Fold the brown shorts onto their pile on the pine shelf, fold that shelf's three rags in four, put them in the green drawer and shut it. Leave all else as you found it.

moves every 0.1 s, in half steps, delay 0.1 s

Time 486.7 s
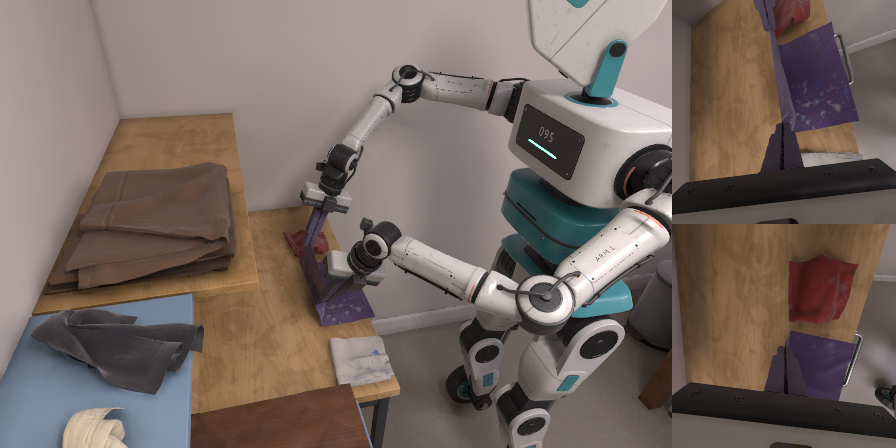C534 R487681495466593488590536523002e553583554 L500681442458586529590537523002e590625378

R532506512e514506536 L532506509499500504500
R532508512499500504500e512510532 L532510509499500504500
R532512509499500504500e512514529 L532512509499502504500
R531514511499500504500e513518530 L532514509499500504500
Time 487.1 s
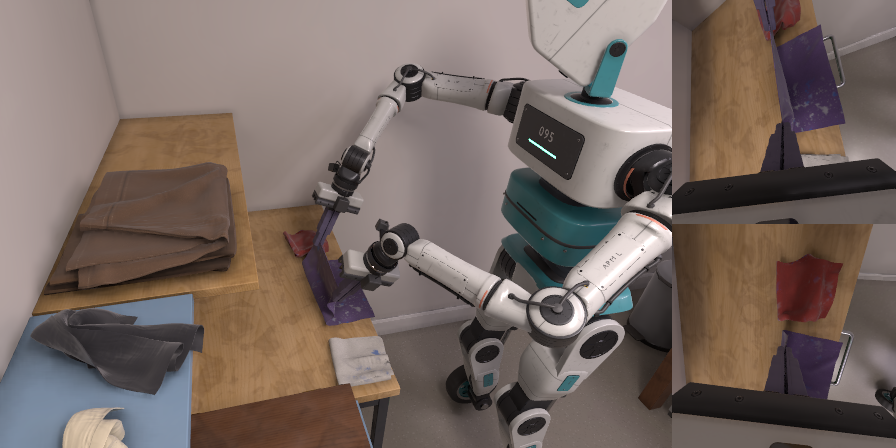C534 R494683498463592487589539523002e556585561 L508683444455584529589540522002e594628375

R528514511499500504500e513522530 L529514509499500504500
R526516510499500504500e515522526 L526514510498500506500e510508495
R526516507500500506500e515526526 L526518507498500506500e519514493
R526520507499500507500e516532524 L526520507499500504500
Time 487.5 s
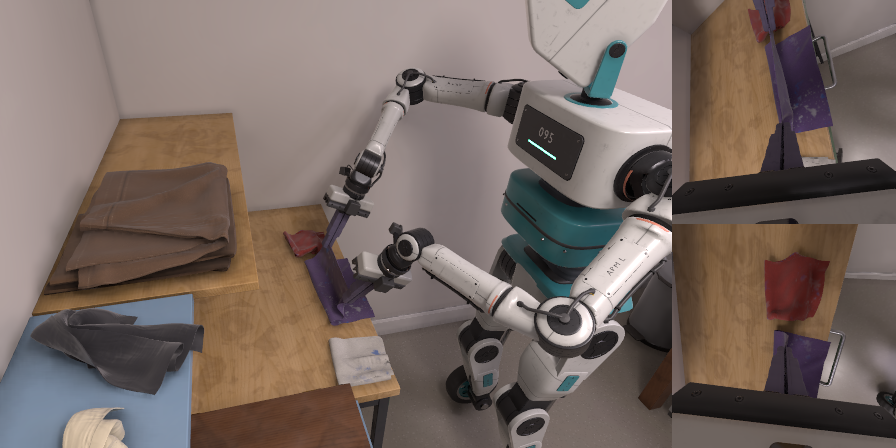C534 R499686499460591486588542522002e558588566 L513686446452583528587543522002e597631373

R525524508e519534527 L526522507499500504500
R522524508499500504500e519534524 L525524508499500504500
R522526508498500506500e515532516 L523526507499500504500
R520526507498500506500e517530517 L522526506498500506500
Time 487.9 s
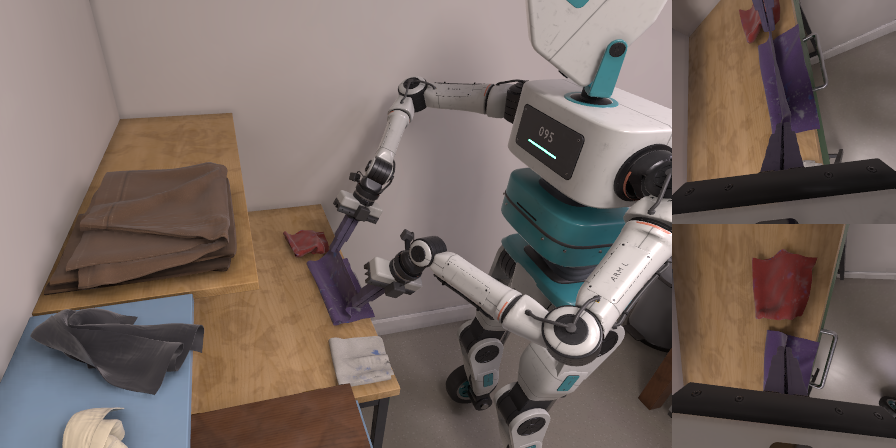C534 R505691501456588485586547522002e563597572 L519692448449581527586547522002e603636372

R519526506499500504500e518536516 L522526506498500506500
R519528506500500506500e519540514 L522526506500500506500
R519528506499500507500e521538513 L520526507500500506500
R517526504e521534513 L520524507499500504500
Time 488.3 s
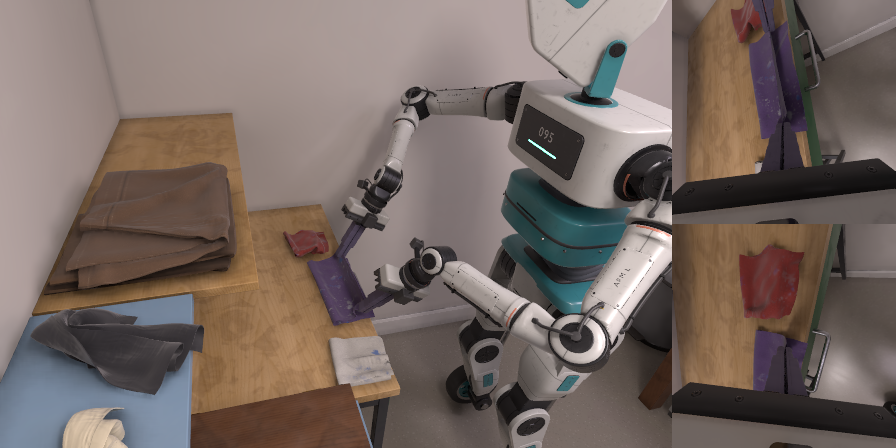C534 R510697502452586484584550522002e567605575 L524698449445579527584550521002e607640372

R510518504 L512514505
hold
hold
hold
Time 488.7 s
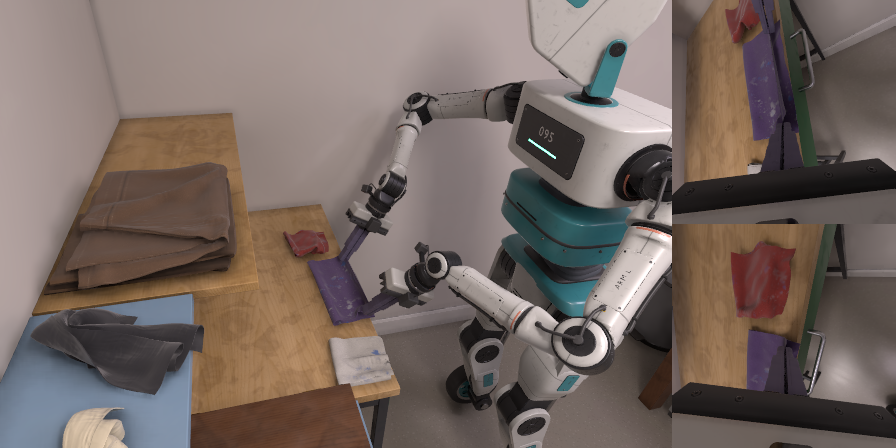C534 R511700503452586484583551521002e568608576 L525700450445579526583551521002e608641372

hold
R500500500499502502500
R498498499 L491494498502502501500
R497494500501500498500 L480480496504504501500
R497492500e503504503 L473474495506504500500
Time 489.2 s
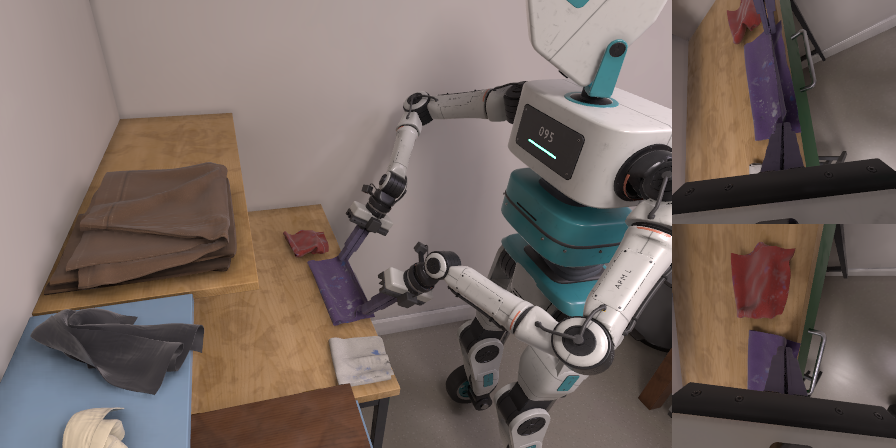C534 R511699503451586484584551521002e568608576 L523698449445578528583551521002e607639372

R497492500e507510504 L473476495508504499500
R499496502500500497500e504508501 L479480497508504499500
R500496500 L484486497508504499500
R500498500501500498500 L489492498507504501500
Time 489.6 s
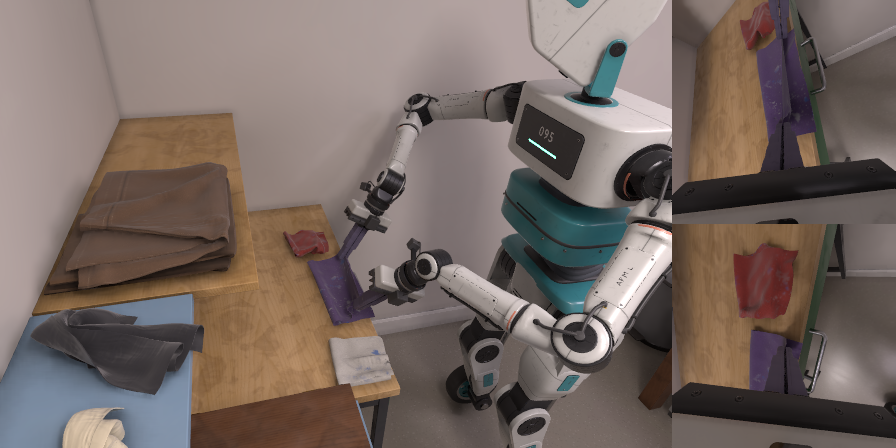C534 R510698503453587485584549521002e569609576 L519694449446577534584550521002e605637370

L493494499507504501500
R500500500 L499500502507504501500
R502502501499500502500 L503504503506504502500
R503504503 L507512504505504504500
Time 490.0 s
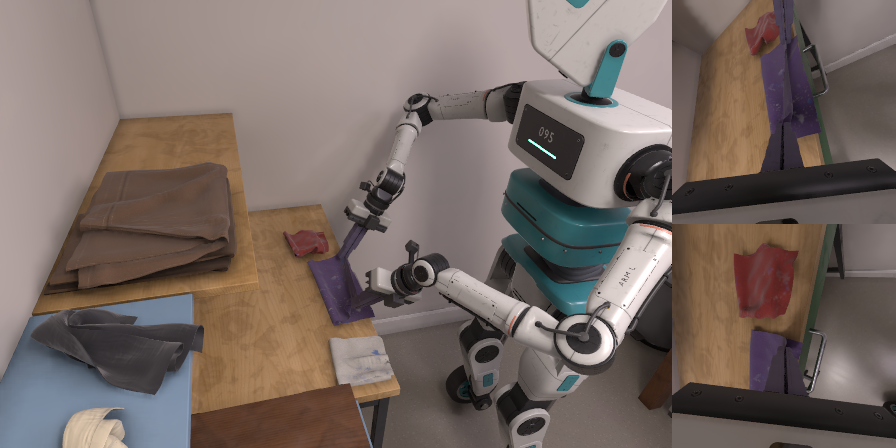C534 R510698503453587485584549521002e569609577 L518693449447574540585549521002e606636368

R506504502500500503500 L512518505505504504500
R506506502500500503500e510516504 L516524506506502505500
R506508502500500503500e513518506 L523530507506502505500
R506508502e509512505 L519524506
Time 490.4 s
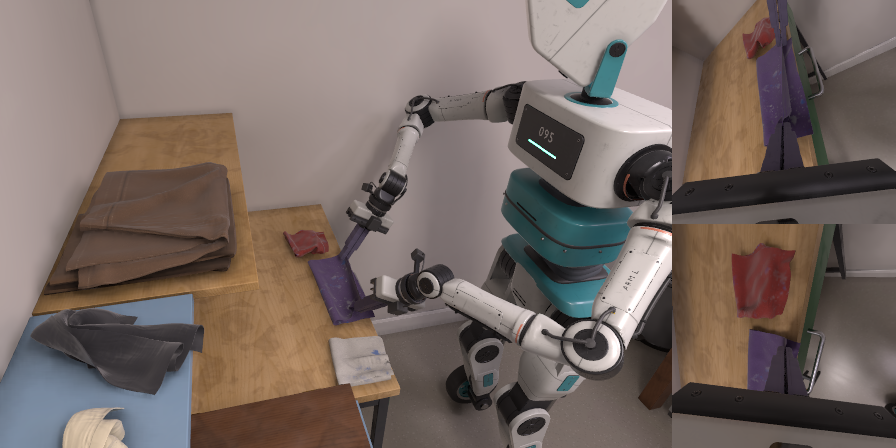C534 R512699503452586485584551521002e571612577 L521698450445571545583551521002e611639368

R503504500499500502500 L509512502502502501500
R500500500
L500500500
hold
hold
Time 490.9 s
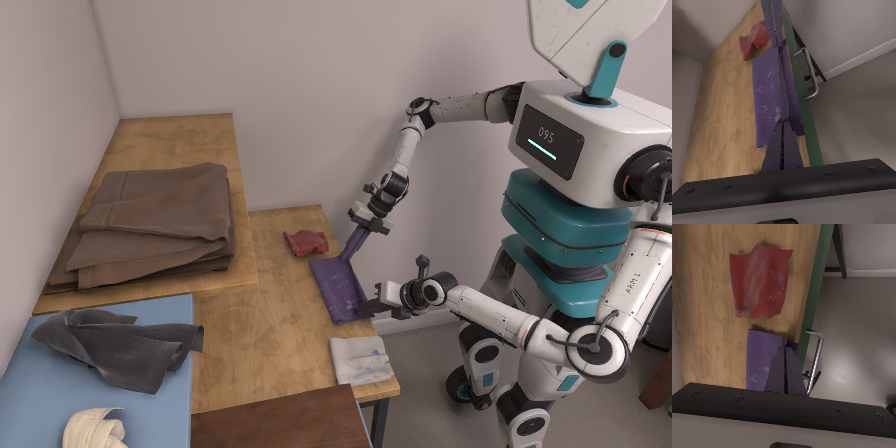C534 R512700503451586484583551521002e572612578 L522700451445570545583551521002e612639367

L499502504
L498504506
L498506506
L498506506
hold
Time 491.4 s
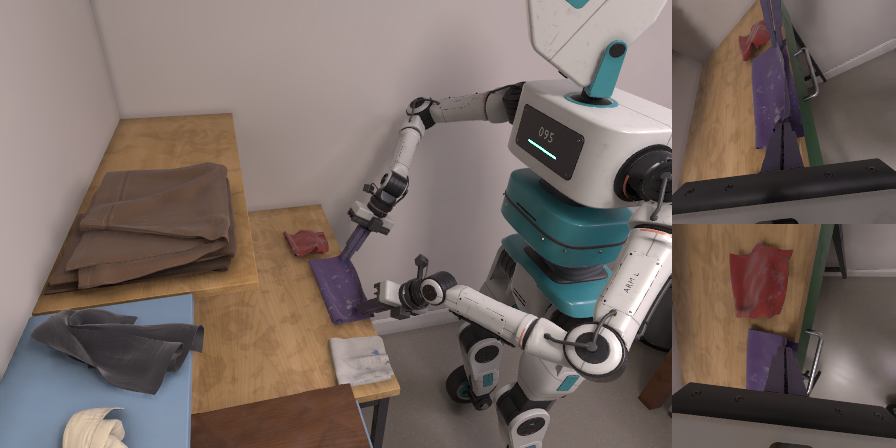C534 R512700503451586484583551521002e572612578 L522700452445570546583552521002e611640369

hold
hold
L504504501
L506504502
L509504502
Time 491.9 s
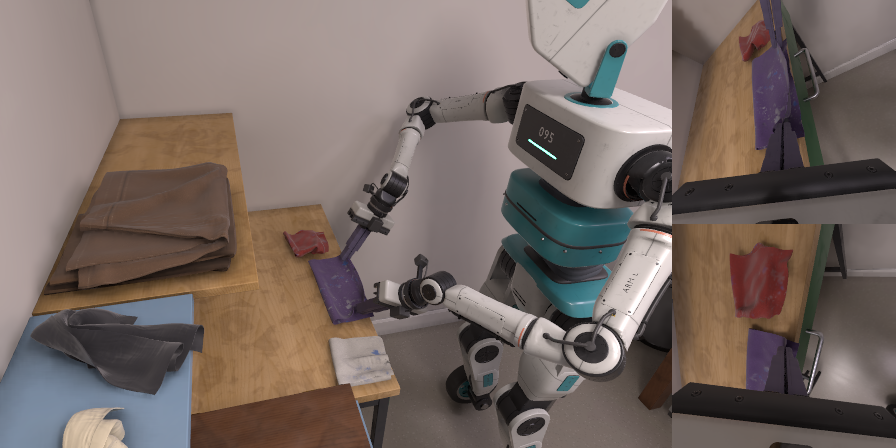C534 R512700503451586484583551521002e572612578 L522700452445570546583552521002e611640369

L509504502
L509504502
L510504501
L510504501
